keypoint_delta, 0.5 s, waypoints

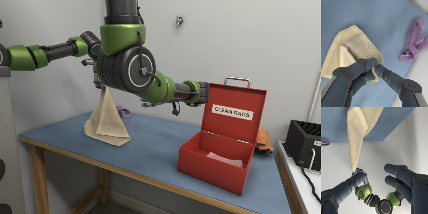R -47 187 805, -93 31 19, -21 0 -98, 34, tips 0 -26 145, 12 25 146, -12 25 146. L -283 165 966, -1 96 27, 10 -27 96, 0, tips 0 8 145, 12 -4 147, -12 -3 147. Base. Camera 397, 2 25 97, 100 -7 0

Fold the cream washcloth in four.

R500500500501500505499500496t500499501i500500500m500500500 L540430501500499502500501494t500474484i500520489m500521488 B500501500
